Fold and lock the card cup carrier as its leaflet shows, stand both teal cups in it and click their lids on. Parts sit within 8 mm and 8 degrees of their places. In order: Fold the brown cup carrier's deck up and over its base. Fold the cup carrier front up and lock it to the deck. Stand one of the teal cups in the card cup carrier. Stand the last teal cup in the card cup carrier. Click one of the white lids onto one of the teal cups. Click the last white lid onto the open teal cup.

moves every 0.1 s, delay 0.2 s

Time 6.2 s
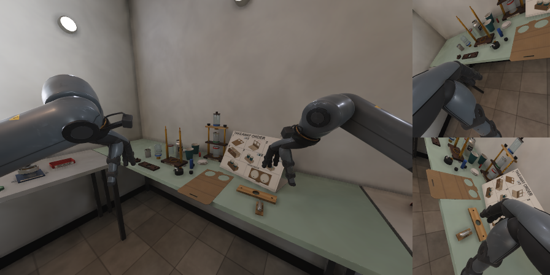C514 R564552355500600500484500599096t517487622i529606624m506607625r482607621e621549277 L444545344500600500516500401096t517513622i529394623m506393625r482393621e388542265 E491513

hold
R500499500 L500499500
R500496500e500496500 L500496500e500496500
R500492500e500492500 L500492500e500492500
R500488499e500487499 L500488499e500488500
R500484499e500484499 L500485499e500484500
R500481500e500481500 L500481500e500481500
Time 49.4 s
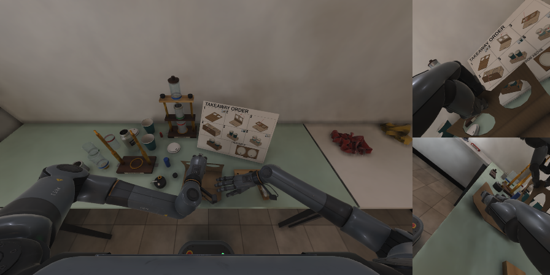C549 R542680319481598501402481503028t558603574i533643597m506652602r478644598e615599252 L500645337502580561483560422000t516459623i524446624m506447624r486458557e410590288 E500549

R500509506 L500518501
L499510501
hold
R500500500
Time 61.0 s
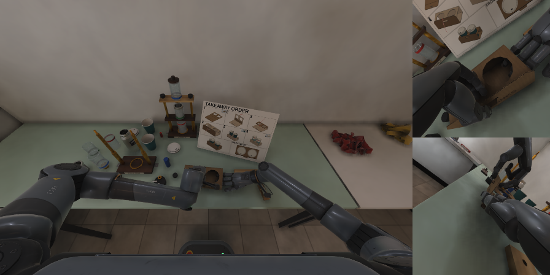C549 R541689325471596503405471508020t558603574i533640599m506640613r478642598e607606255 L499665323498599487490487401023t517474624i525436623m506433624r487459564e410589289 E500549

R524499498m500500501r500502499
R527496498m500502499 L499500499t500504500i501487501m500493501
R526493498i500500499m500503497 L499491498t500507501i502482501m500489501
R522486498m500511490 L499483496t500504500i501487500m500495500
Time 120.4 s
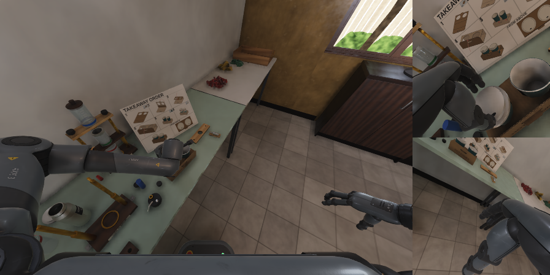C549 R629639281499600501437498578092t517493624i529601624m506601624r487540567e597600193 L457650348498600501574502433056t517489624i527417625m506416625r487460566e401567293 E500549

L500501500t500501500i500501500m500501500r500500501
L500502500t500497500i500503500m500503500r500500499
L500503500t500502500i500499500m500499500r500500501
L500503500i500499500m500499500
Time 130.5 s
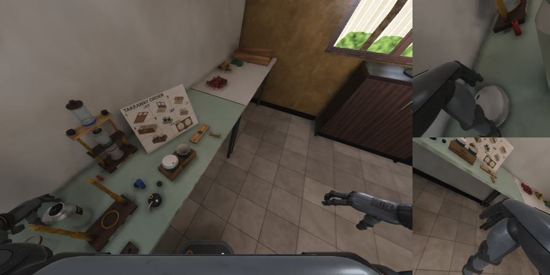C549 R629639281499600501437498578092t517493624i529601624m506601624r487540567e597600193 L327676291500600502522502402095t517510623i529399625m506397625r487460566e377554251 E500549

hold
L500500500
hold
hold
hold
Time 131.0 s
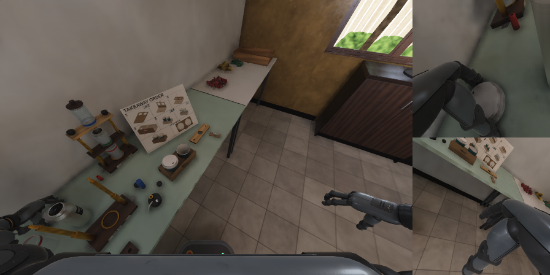C549 R629639281499600501437498578092t517493624i529601624m506601624r487540567e597600193 L327680291500600502522502402095t517510623i529399625m506397625r487460566e378559253 E500549

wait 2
L500500500500500501500t500494501i500501500m500503500
Lt500492501i500504500m500505500
Lt500493501i500503500m500505500
Lt500495500i500499499m500505500
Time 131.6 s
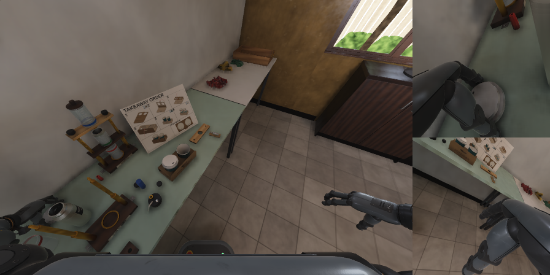C549 R629639281499600501437498578092t517493624i529601624m506601624r487540567e597600193 L327680292499600502522502402090t517507623i528401626m506398625r487460566e378559253 E500549

Lt500501500i501493498m500505500
L500501500m500505500
Lm500505500
L500501499m500505500
Lt500498500m500501500
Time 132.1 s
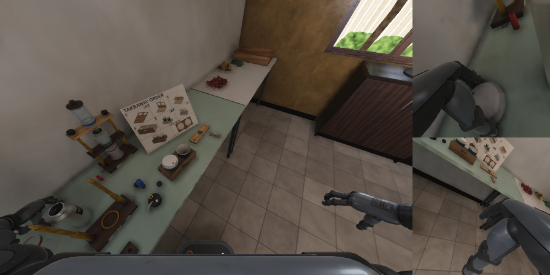C549 R629639281499600501437498578092t517493624i529601624m506601624r487540567e597600193 L327680292499600502522502402083t517504624i528402626m506405625r487460566e378559253 E500549

Lt500493501i500499500m500501500r500500499
L500501500t500490501i500501500m500502500r500500497
Lm500503500
Lm500504500r500500497
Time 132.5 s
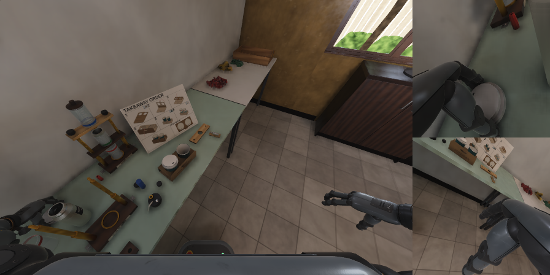C549 R628639281499600501437498578092t517493624i529601624m506601624r487540567e596600193 L326680291499600502522502402083t517504624i528401626m506407624r487460566e378559253 E500549

Li500501500m500505500r500500497
hold
L500498500500500500500t500492501r500500497
L500488500
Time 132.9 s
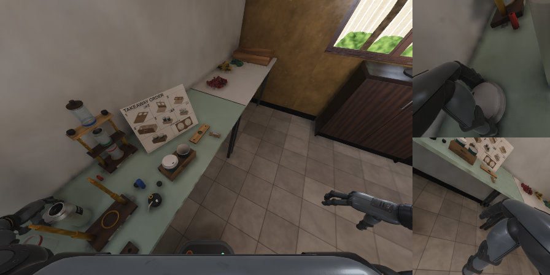C549 R628639281499600501437498578092t517493624i529601624m506601624r487540567e596600193 L326680291499600502522502402081t517502624i528403626m506407625r487459562e378559253 E500549

L500475501m500506500r500500497
L500459501
R501500500 L501448500
L501443500r500499499
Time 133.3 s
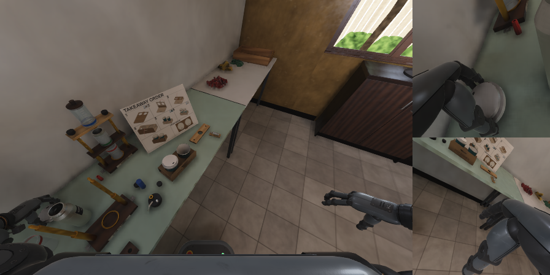C549 R629639281499600501437498578092t517493624i529601624m506601624r487540567e597600193 L327672291499600501522502402080t517501624i528403626m506406625r487459559e377553251 E500549

L501442500
L500442500
L500443500r500499499
L500442500
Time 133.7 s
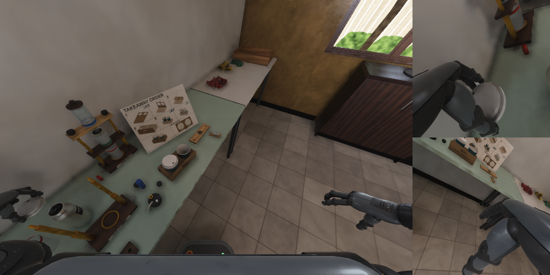C549 R629639281499600501437498578092t517493624i529601624m506601624r487540567e597600193 L327648291498600501522502402080t517501624i528403626m506406625r487459558e379534239 E500549

L501442500
L503442502e517472482
L507444504500501499500
L514449508500503499500
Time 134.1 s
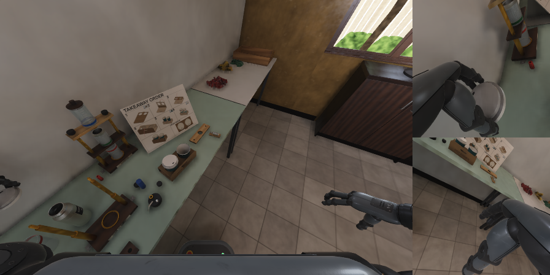C549 R629639281499600501437498578092t517493624i529601624m506601624r487540567e597600193 L327623291498600501522502403080t517501624i528403626m506406625r487458557e385520228 E500549

L520458512500506499500
L521471513500511499500
L520483512500516499500
L521490513500518499500
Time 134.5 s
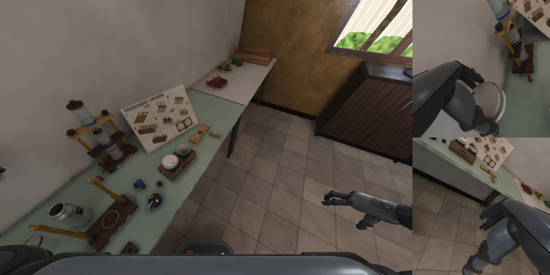C549 R628639281499600501437498578092t517493624i529601624m506601624r487540567e596600193 L333603295499600502516502401080t517501624i528403626m506406625r486458557e393509224 E500549

L523494514500518499500
L526497516500519500500
L529499517500519500500
L531500518500518499500
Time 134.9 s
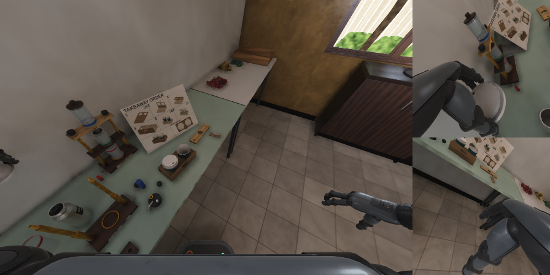C549 R629639281499600501437498578092t517493624i529601624m506601624r487540567e597600193 L343599301500600502489502401080t517501624i528403626m506406625r486458557e394507224 E500549

L532501518500518499500
L531501518500519500500
L530501518500519500500
L530501517500518499500
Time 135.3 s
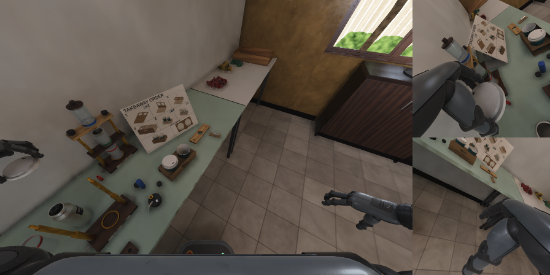C549 R628639281499600501437498578092t517493624i529601624m506601624r487540567e596600193 L356599308500600502462502408080t517501624i528403626m506406625r486458557e393508226 E500549

L530502516500518499500
L529502515500518500500
L529501514500518500500
L528501513500519499500
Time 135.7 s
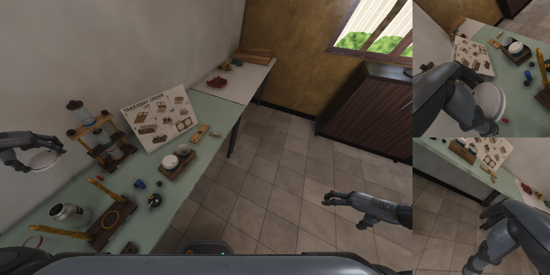C549 R629639281499600501437498578092t517493624i529601624m506601624r487540567e597600193 L370599316501600502438502422080t517501624i528403626m506406625r486458557e390511230 E500549

L527501512500519499500
L526502510500518500500
L525502509500518500500
L525501508500519499500
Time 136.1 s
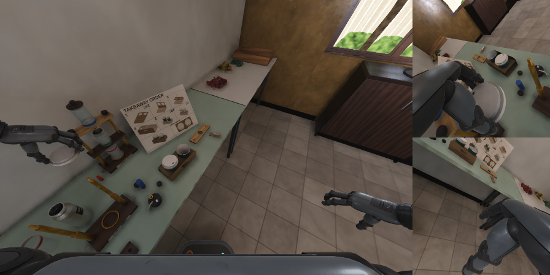C549 R629639281499600501437498578092t517493624i529601624m506601624r487540567e597600193 L382600321501600502419502442080t517501624i528403626m506406625r486458557e387515234 E500549

L524501507500518499500
L523501505500518500500
L522502504500518500500
L521502503499518500500
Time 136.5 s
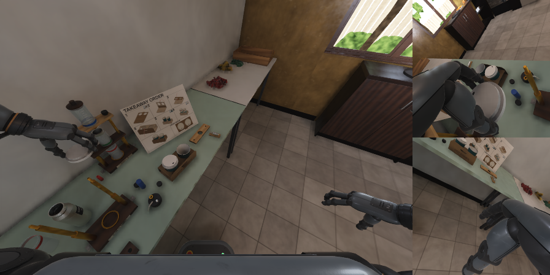C549 R629639281499600501437498578092t517493624i529601624m506601624r487540567e597600193 L392601324502600501406502466080t517501624i528403626m506406625r486458557e383522238 E500549

L521502501499519500500
L520501500500519500500
L519501500500518499500
L518501498500518499500
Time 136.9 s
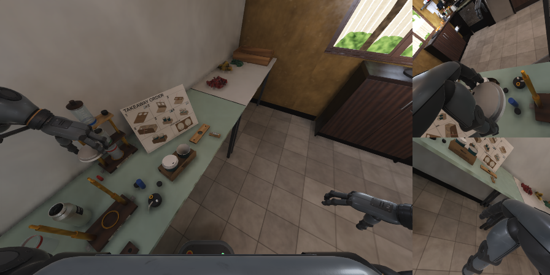C549 R629639281499600501437498578092t517493624i529601624m506601624r487540567e597600193 L402601325502600500400502494080t517501624i528403626m506406625r487458557e380530243 E500549

L518502497500518500500
L518502496500519500500
L517502495499519500500
L515502495499518500500
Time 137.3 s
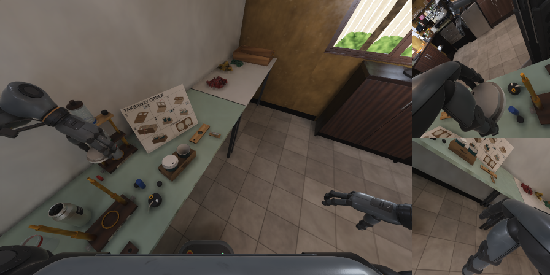C549 R629639281499600501437498578092t517493624i529601624m506601624r487540567e597600193 L409602324502600500402502521080t517501624i528403626m506406625r486458557e379536248 E500549

L514503495500518500500
L513504495500518500500e501509512
L513504495500518500500e502509514
L513505496499518500500e502510514
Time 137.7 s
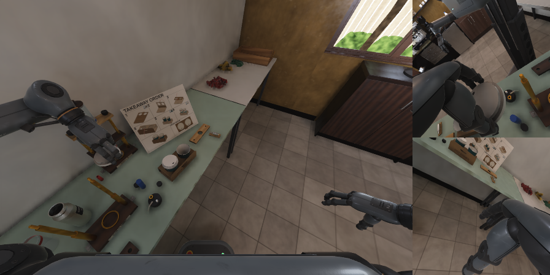C549 R629639281499600501437498578092t517493624i529601624m506601624r487540567e597600193 L416603322502600500412502547080t517501624i528403626m506406625r486458557e378542253 E500549

L512506496499519500500
L510506497500518500500
L510509496500517500500
L514520495500513500500
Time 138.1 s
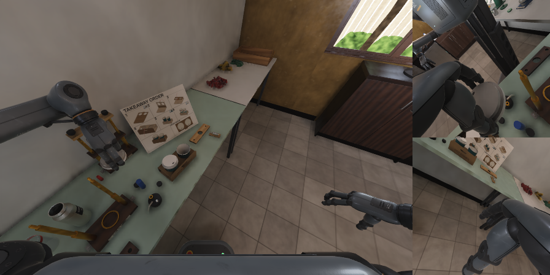C549 R629639281499600501437498578092t517493624i529601624m506601624r487540567e597600193 L421605320502600499428502570080t517501624i528403626m506406625r486458557e379546259 E500549

L517534494500507500500
L512546495500503500500
L505550498
L501545499
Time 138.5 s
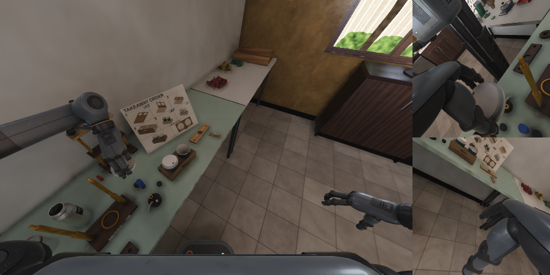C549 R628639281499600501437498578092t517493624i529601624m506601624r487540567e596600193 L427616318501600499441502581080t517501624i528403626m506406625r486458557e380552264 E500549

L500533500
L499518499
L500505500
hold
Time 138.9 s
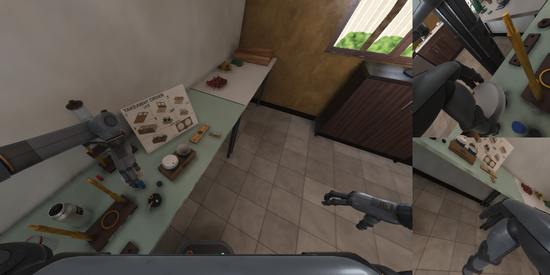C549 R629639281499600501437498578092t517493624i529601624m506601624r487540567e597600193 L428634318502600498441502581080t517501624i528403626m506406625r486458557e382560266 E500549

hold
hold
hold
hold
L500499500
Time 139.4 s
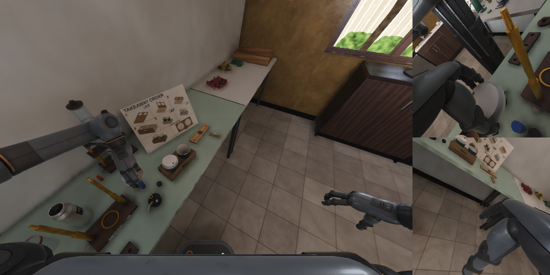C549 R629639281499600501437498578092t517493624i529601624m506601624r487540567e597600193 L428634318501600499441502581080t517501624i528403626m506406625r486458557e382561266 E500549

hold
hold
hold
B504500497
B515500486
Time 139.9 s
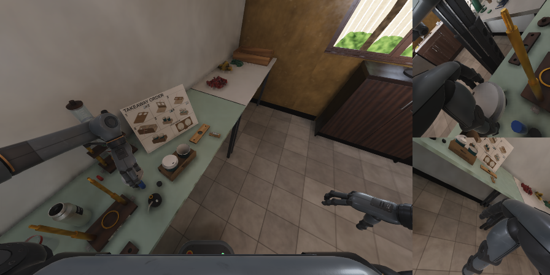C549 R629639281499600501437498578092t517493624i529601624m506601624r487540567e597600193 L428634318501600499441502581080t517501624i528403626m506406625r486458557e382561266 E500549

B530499471
R501502504 L501502505 B544498456
R502502505 B553497448
L502502506 B556497447
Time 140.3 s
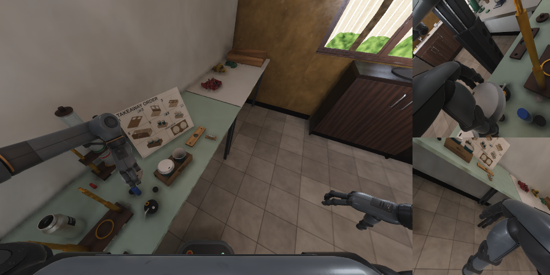C549 R629639282499600502437498578092t517493624i529601624m506601624r487540567e598600195 L428633319502600500441501581080t517501624i528403626m506406625r486458557e381561264 E500549

B554497450
B548498457
L500498496 B536499468
B520499482
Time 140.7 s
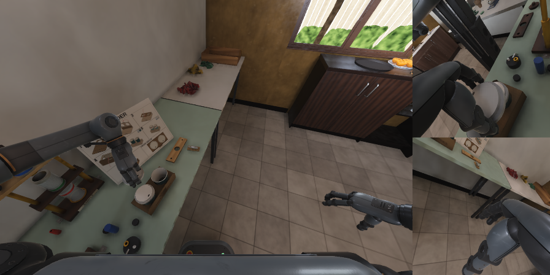C550 R629639281499600501437498578092t517493624i529601624m506601624r487540567e597599191 L428634318501600498441502581080t517501624i528403626m506406625r486458557e381561260 E500549

R498499498 L498499496
hold
hold
hold
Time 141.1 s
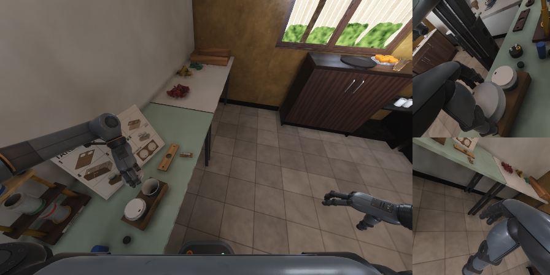C550 R628639281499600501437498577092t517493624i529601624m506601624r487540567e596600192 L428634317501600498441502581080t517501624i528403626m506406625r486458557e382561265 E500549

R501501503
hold
hold
hold
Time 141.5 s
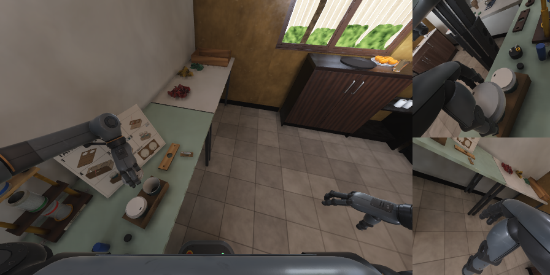C549 R629639281499600501437498578092t517493624i529601624m506601624r487540567e596600193 L428634318501600499441502581080t517501624i528403626m506406625r486458557e382561266 E500549

hold
hold
L510503501
L521506502
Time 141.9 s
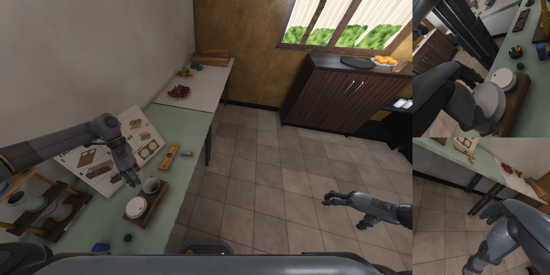C549 R629639282499600501437498578092t517493624i529601624m506601624r487540567e597600194 L428634318501600499441502581080t517501624i528403626m506406625r487458557e382561267 E500549

L532508501
L537510501
L531515501
L521519501
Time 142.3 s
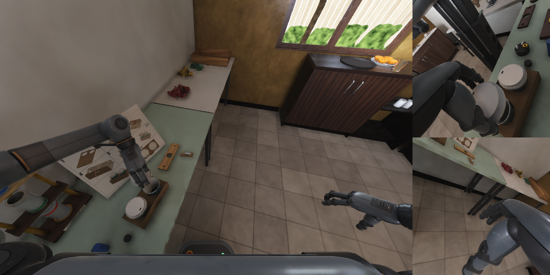C549 R629639281499600501437498578092t517493624i529601624m506601624r487540567e597600193 L438636318501600499441502581080t517501624i528403626m506406625r486458557e384564269 E500549

L510521500
L502521499
L499514500
L500505500500500500500
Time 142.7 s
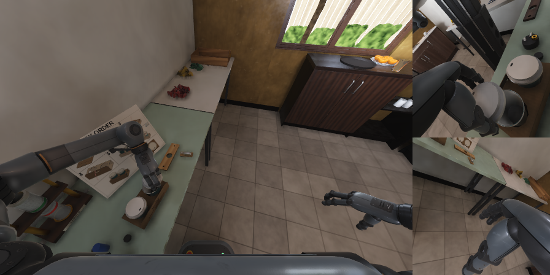C549 R629639281499600501437498578092t517493624i529601624m506601624r487540567e596600193 L445645318501600498441502581080t517501624i528403626m506406625r486458557e387571274 E500549

hold
hold
L495504498
L490510496
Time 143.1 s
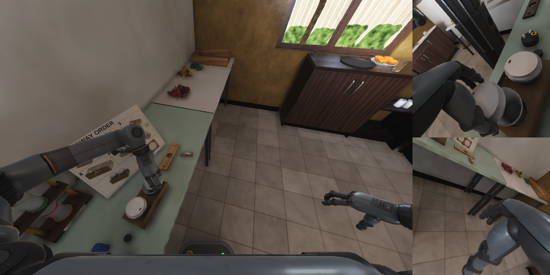C549 R629639281499600501437498578092t517493624i529601624m506601624r487540567e596600193 L445647318501600498441502581080t517501624i528403626m506406625r486458557e388572274 E500549

L488513496
L489512497
L493511497
L497510498
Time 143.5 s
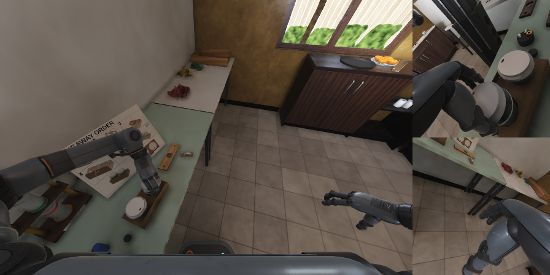C549 R629639281499600501437498578092t517493624i529601624m506601624r487540567e597600193 L442651317501600498441502581080t517501624i528403626m506406625r487458557e387573273 E500549

L499508500
L500507500t499495501m500505500
L500505500t500498500m500502500
Lt500501500m500499500
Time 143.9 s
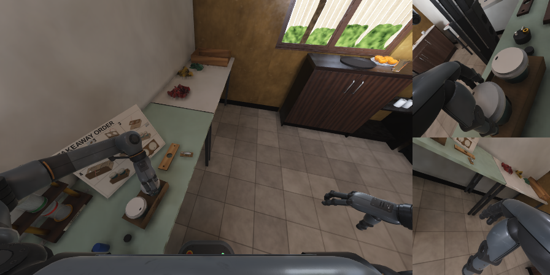C549 R629639281499600501437498578092t517493624i529601624m506601624r487540567e596600193 L440655317501600498441502581080t517501624i528403626m506406625r486458557e387574272 E500549

Lt500501500i500498500m500499500
Lt500502500i500497500m500498500
Lt500502500i500497499m500497500
Lt500503500m500497500
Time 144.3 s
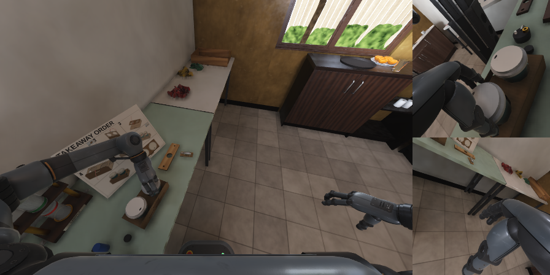C549 R629639281499600501437498578092t517493624i529601624m506601624r487540567e597600193 L440656317501600498441502581083t516503624i528401626m506405625r486458557e388575272 E500549

Lt500503500m500495500r500501504
Lm500496500r500501505
Lt501501500r500501505
L500499500r500501505
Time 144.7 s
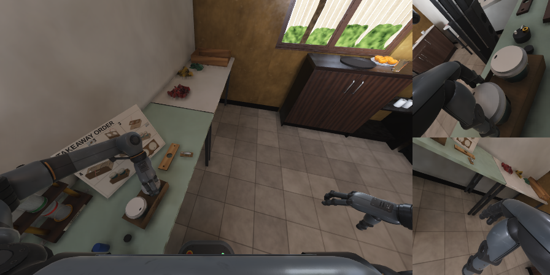C549 R629639281499600501437498578092t517493624i529601624m506601624r487540567e597600193 L440656317501600499441502581088t516507624i528404626m506400625r487458559e388575272 E500549

L500495500t500501500r500501505
L500490500t500498500i500496498m500503500
L501487500t500492500i500502498m500508500r500500502
L501487500t500490500i500505498m500512500r500500501
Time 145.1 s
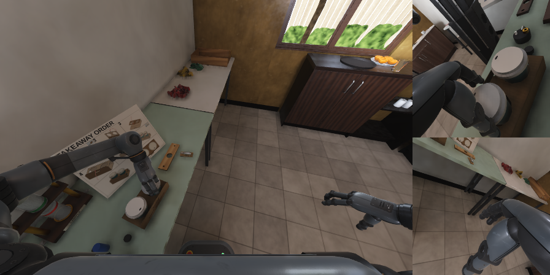C549 R629639281499600501437498578092t517493624i529601624m506601624r487540567e597600193 L440655317501600499441502581090t517508623i528404626m506399625r487460565e388574272 E500549

L501491500m500512500
Lt500492499i499507499m500512500
Lt500490500i499511500m500505500
Lt500495500i499506500m500505500
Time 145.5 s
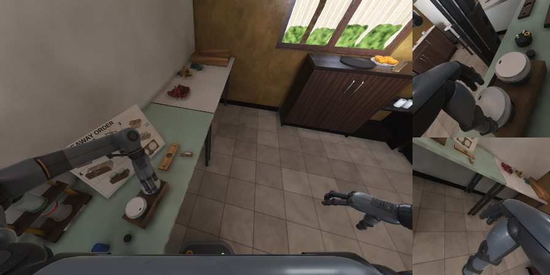C549 R629639281499600501437498578092t517493624i529601624m506601624r487540567e597600193 L441650317501600499441502581070t517498624i528409625m506412625r487460567e387572272 E500549

Lt500496500i500505500
Lt500501500i500501500m500501500
L500502500t500497500i500503500m500502500r500500499
L500503500t500499500i500501500m500501500r500500501
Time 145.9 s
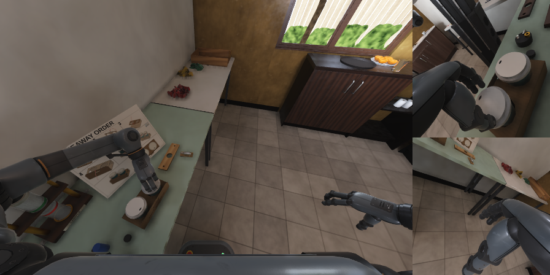C549 R629639281499600501437498578092t517493624i529601624m506601624r487540567e597600193 L441650317501600499441502581056t517490624i527417625m506418625r487460567e387572272 E500549

L500503500t500498500i500501500r500499500
L499503500t500494500i500503500m500503500r500500499
Lt500498500i500501500m500500499r500500499
Li500499500m500499500r500501500
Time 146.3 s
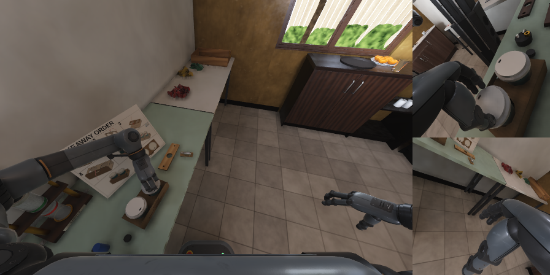C549 R629639281499600501437498578092t517493624i529601624m506601624r487540567e597600193 L441651317501600499441502581053t517489624i527419625m506419625r487459567e387573272 E500549

Lr500500501
Lt500501500i500499500
L500500500
L500503500
L500506500
L500507499
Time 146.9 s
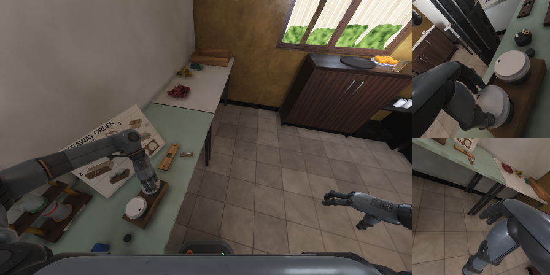C549 R629639281499600501437498578092t517493624i529601624m506601624r487540567e597600193 L440652317501600499441502581051t517487624i527419625m506419625r487460567e387573272 E500549

L500508499
L500510500
L499510500
L499510500
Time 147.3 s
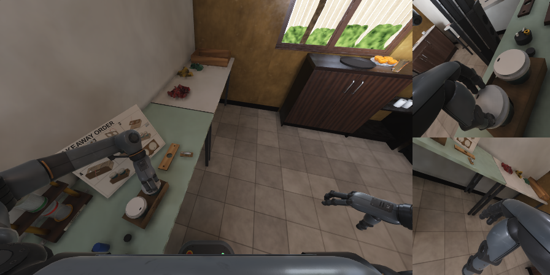C549 R628639282499600501437498578092t517493624i529601624m506601624r487540567e596600194 L440653317502600499441502581052t517488624i527419625m506419624r487460567e387574272 E500549

hold
Lt499499500m500499502
hold
L499500501t499502500i500497500m500495503
L499493501t499509500i501490500m500488503
L500484500t500517500i501486500m500480501
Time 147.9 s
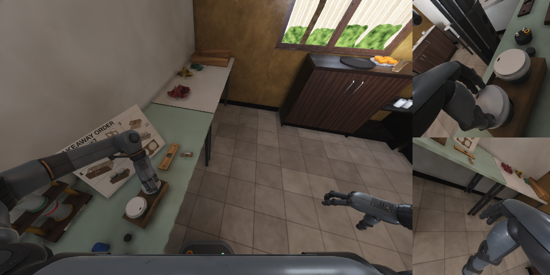C549 R628640282499600501437498578092t517493624i529601624m506601624r487540567e596600194 L440653317502600499441502581052t517488624i527419625m506420624r487460567e387574273 E500549

L500467495t500518500i501484500m500482499
L501454489t501513499i501490500m500489498
L501450479i501494500
L500453471i500497500
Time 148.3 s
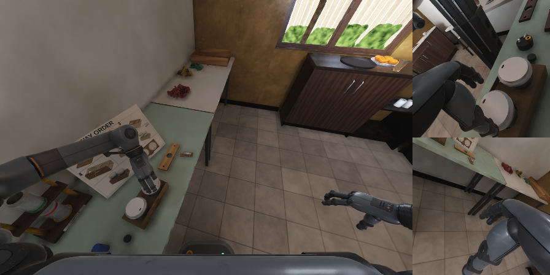C549 R629639281499600501437498578092t517493624i529601624m506601624r487540567e597600193 L441643315501600499441502581088t516506624i528402625m506399626r487460567e385570270 E500549

L499455468
L500458468
L500465473m500501500
L501474480
